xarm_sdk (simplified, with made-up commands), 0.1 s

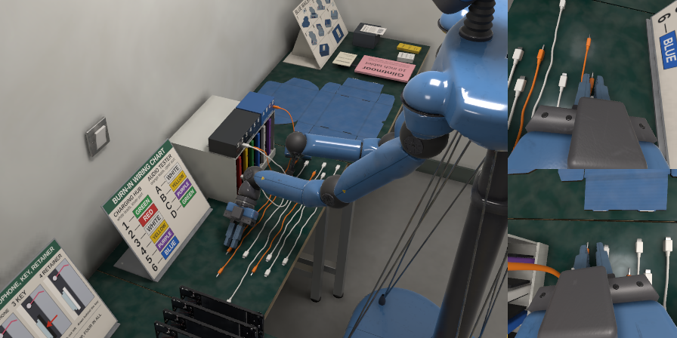R 552 -249 32, 15 -65 -75, -97 -22 0, 17. L 592 259 25, 3 77 -64, 100 -4 0, 12. Base. Camera -48 1467 1395, 33 -71 -62, -91 -41 -1
right.set_servo_cartesian([552.2, -248.7, 31.7, -179.8, -41.7, -77.2])
right.set_gripper_position(158)
left.set_servo_cartesian([592.0, 258.8, 25.1, -179.7, -50.2, 87.6])
left.set_gripper_position(113)
base.move(0.0, 0.0, 0.0)

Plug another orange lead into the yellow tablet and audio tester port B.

right.set_servo_cartesian([562.6, -244.3, 30.5, -179.6, -47.3, -77.4])
left.set_servo_cartesian([591.6, 258.3, 18.0, -180.0, -49.7, 87.8])
left.set_gripper_position(4)
base.move(0.1, 0.1, 0.0)
